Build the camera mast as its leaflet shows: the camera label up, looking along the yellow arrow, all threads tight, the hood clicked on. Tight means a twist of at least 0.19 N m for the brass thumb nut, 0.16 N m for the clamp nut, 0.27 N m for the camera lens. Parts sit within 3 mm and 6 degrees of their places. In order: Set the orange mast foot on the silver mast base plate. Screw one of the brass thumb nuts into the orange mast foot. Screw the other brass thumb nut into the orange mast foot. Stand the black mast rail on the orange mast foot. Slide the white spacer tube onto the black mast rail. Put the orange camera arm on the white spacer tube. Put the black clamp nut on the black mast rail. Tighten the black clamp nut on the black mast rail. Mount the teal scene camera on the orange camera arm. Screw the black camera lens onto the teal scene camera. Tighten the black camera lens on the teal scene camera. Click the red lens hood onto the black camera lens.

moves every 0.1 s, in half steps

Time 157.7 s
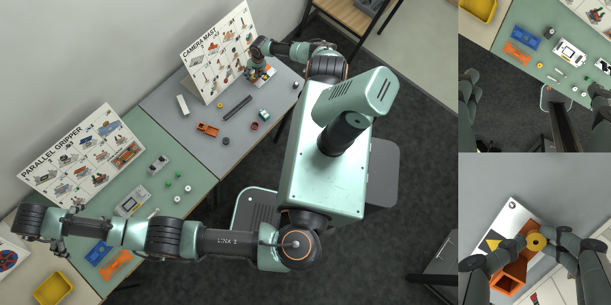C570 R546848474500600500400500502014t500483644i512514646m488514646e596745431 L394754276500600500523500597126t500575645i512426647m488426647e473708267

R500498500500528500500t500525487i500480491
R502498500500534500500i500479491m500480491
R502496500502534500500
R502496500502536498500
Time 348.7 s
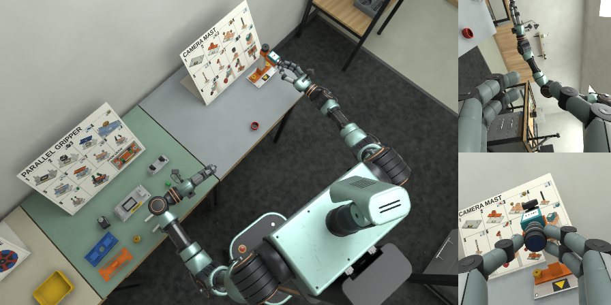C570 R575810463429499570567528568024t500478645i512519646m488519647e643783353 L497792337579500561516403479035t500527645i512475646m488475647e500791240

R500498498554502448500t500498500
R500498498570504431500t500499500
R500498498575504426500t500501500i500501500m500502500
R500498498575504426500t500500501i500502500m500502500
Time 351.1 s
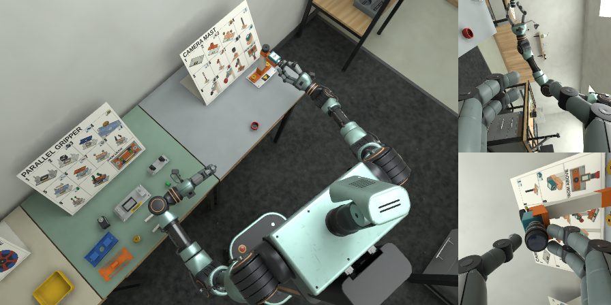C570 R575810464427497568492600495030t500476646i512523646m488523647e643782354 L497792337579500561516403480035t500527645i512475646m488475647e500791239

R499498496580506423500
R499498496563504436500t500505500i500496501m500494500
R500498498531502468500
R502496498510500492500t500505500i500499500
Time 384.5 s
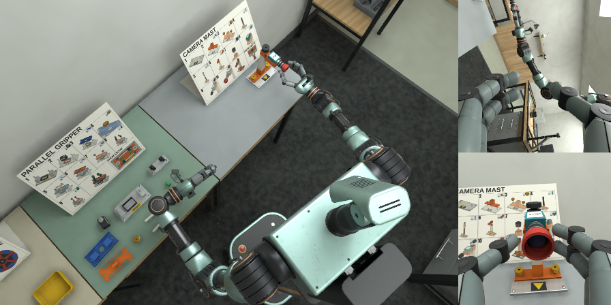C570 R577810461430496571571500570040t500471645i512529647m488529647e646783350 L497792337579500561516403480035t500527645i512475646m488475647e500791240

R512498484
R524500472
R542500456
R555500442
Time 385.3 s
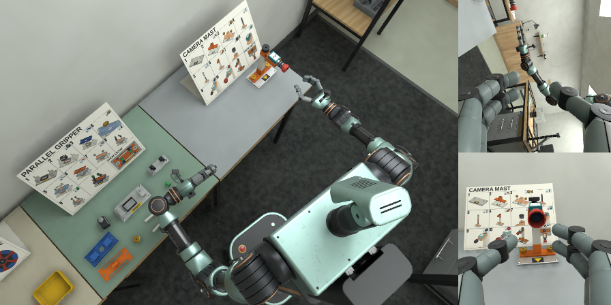C570 R595811442430496571571500570041t500471645i512529647m488529647e668777338 L497792337579500561516403479035t500527645i512475646m488475647e500791240

R514498482
hold
R500498498
hold
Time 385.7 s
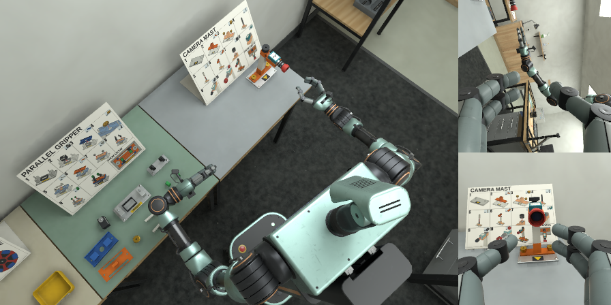C570 R596811441430496571571500570041t500471645i512529647m488529647e670776337 L497792337579500561515403480035t500527645i512475646m488475647e500791240

hold
hold
hold
hold
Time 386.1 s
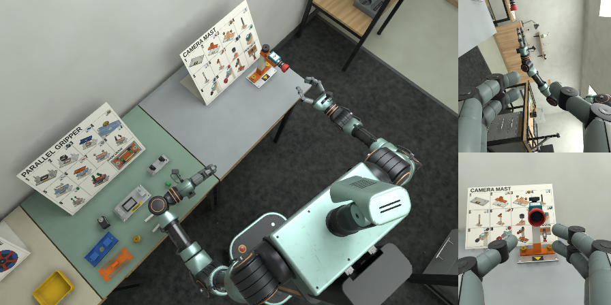C570 R596811441430496571571500570041t500471645i512529647m488529647e670776337 L497792337579500561516403479035t500527645i512475646m488475647e500791240

hold
hold
hold
hold
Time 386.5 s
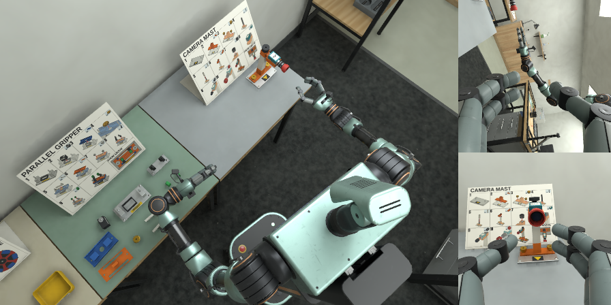C570 R596811441430496571571500570041t500471645i512529647m488529647e670776337 L497792337579500561516403480035t500527645i512475646m488475647e500791240

done
